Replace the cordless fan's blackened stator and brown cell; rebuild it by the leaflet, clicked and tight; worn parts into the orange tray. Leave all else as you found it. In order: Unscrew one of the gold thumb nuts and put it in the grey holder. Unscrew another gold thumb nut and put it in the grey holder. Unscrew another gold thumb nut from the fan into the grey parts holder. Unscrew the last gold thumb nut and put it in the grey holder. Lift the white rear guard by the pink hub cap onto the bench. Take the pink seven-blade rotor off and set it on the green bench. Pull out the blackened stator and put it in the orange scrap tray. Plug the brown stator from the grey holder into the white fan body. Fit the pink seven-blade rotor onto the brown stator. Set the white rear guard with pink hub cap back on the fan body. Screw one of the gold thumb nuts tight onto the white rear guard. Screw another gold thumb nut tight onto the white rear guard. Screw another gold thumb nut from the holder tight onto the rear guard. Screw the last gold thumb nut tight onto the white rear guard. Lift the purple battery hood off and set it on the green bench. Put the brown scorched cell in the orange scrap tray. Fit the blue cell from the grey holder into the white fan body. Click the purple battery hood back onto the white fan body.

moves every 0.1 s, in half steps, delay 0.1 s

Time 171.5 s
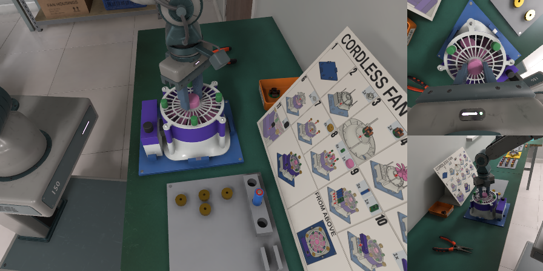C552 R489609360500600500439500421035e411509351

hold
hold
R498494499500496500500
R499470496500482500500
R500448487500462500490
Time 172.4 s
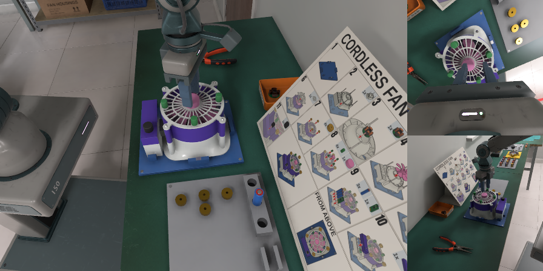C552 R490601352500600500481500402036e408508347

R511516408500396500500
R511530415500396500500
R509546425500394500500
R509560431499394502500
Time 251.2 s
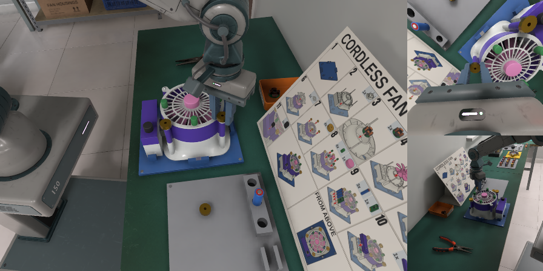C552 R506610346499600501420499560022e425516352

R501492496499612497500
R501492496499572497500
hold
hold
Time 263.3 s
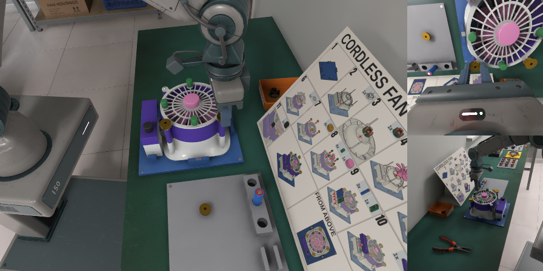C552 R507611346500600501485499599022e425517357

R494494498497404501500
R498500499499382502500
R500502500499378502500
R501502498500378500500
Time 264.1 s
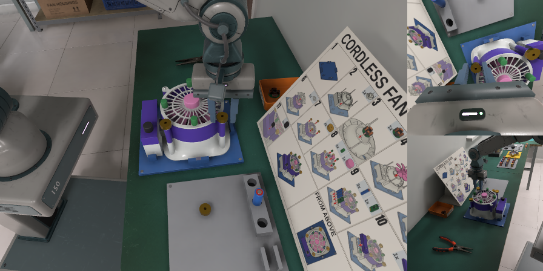C552 R506610346500600500400500495031e425516349

R498500499499378502500
R500500500499380502500
R500500500499380502500
R500502500499378502500e500502468
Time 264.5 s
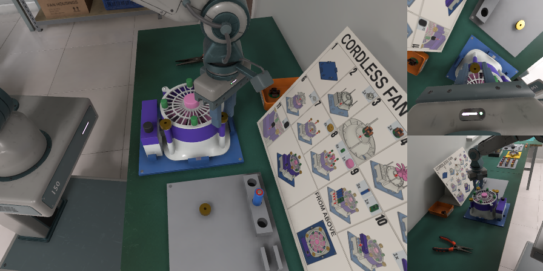C552 R506610346500600500442500419031e425516344

R500502500501378503500
R501500498501378503500
R500500500500378500500
R500500500500378500500
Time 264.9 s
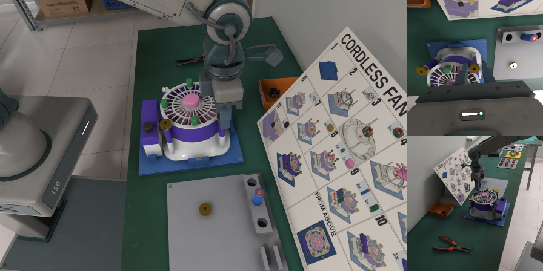C552 R506610346500600500527500404031e425517337

R500502500499380502500
R501502498499380502500
R498500499499378502500
R498502499501378503500
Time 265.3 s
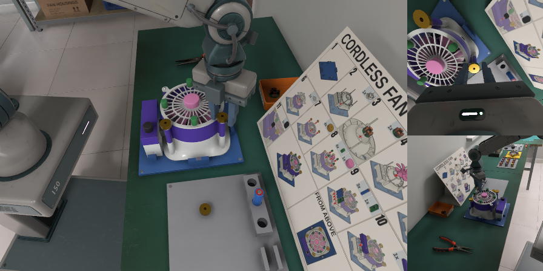C552 R506610346500600500592500460031e426518332

R500502500501378503500
R501502498499378502500
R499502497500380500500e502512463
R499502497502392501500
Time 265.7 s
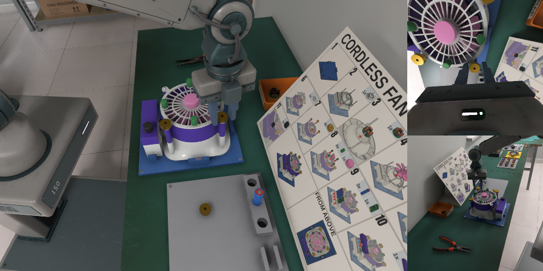C552 R506610346500600500588500547031e427519326

R500500500502410501500
R502500501500446500500
R500500500500488500469
R500500500500548500500
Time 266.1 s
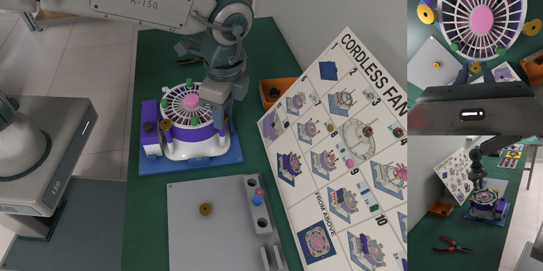C552 R506610346500600500543500590031e427522320

R499498497498596499500
R499498497499618497500
R501498498499622497500
R501496498499622497500
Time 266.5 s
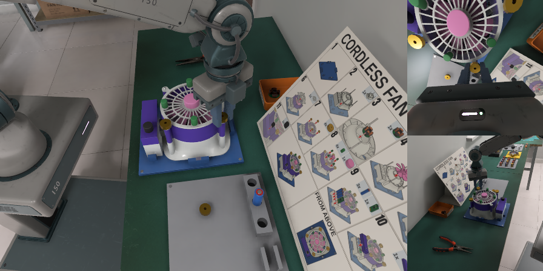C552 R506610346500600500584500554022e426520325

R499496502501624498500
R501496509503626499500
R504500512501626496500
R509500512501622496500
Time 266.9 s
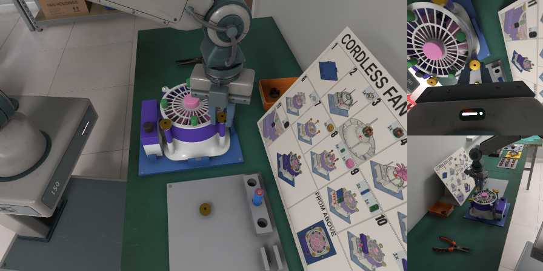C552 R505610344499600499595501467022e426518331

R511500510500620494500
R514498509500622494500
R516498508500622494500
R518498502498624493500
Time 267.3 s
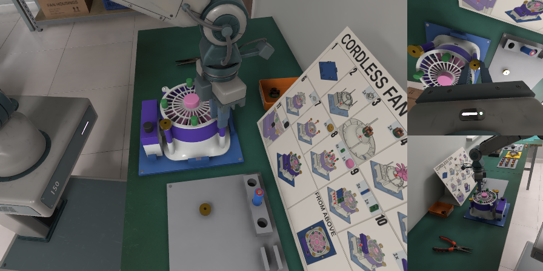C552 R504610345498600500535501406022e425516337

R519498500498622493500
R518498498498622493500
R517498493498622493500
R517498489496624494500
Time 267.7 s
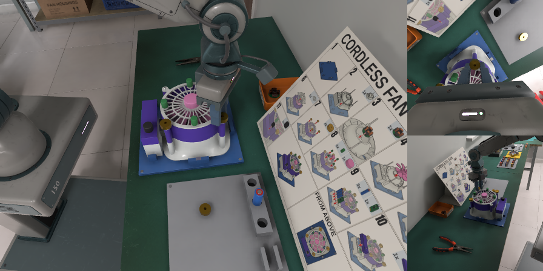C552 R504610347497600501449500414022e425516343

R515496486496624494500
R512496483496624494500
R509496482497624497500
R504496482496624499500
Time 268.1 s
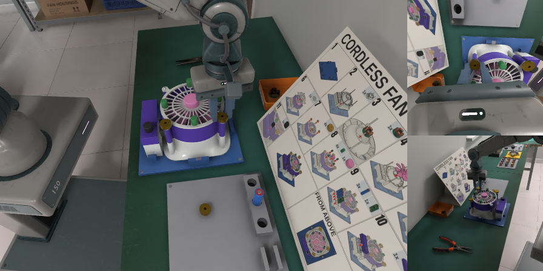C552 R506610348499600502401499486022e425516348

R502496482496624499500
R500496483496626499500
R497496484497624501500
R493496485497614501500e500500519
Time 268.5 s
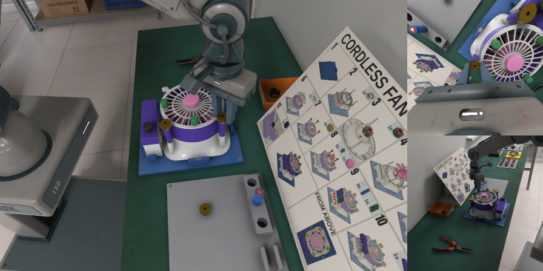C552 R507610347501600502426499567023e425517354

R488496485497596503500e497500516
R481496489496558505500
hold
hold
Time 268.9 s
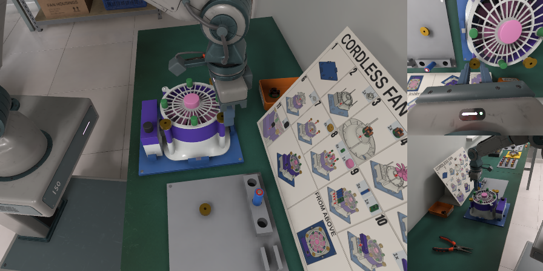C552 R508610346502600501483499598022e426517357

R483496494
R483496494499500504511
hold
hold
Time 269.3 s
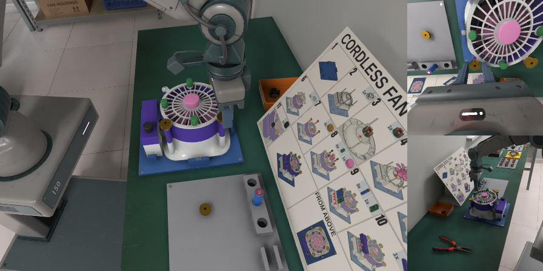C552 R507610346501600500484500599033e425517357

hold
hold
hold
hold
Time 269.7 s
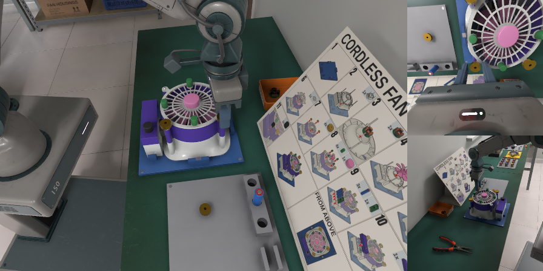C552 R506610346501600500484500599033e425517357

R501500498
hold
R501500498
R501500498
hold
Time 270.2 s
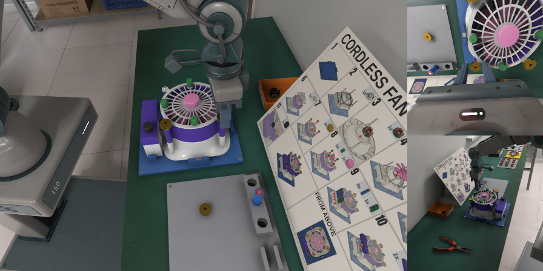C552 R506610346500600500484500599033e425517357

hold
hold
R500500500499452502497
R500500500499402502500
R501500498500380500500
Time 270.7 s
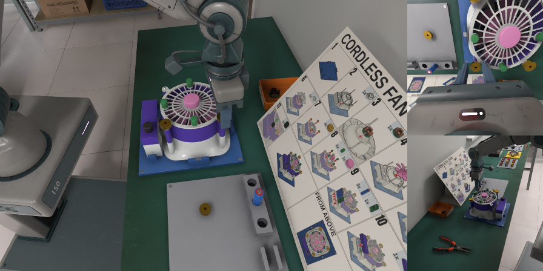C552 R506610346500600500471500596030e425517356

R499500497500378500500
R499500497499378502500
R500500500499386502500
R500500500500428500500
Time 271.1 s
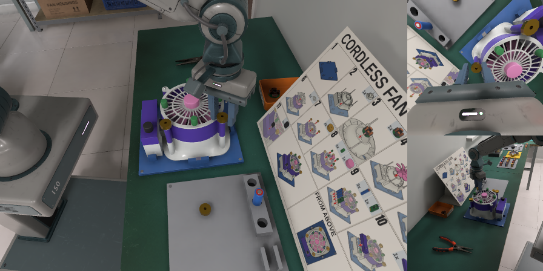C552 R506610345500600500408500538030e425516351

R500500500500482500470
R499498502500546500500
R504498501501596498500
R504498501501620498500
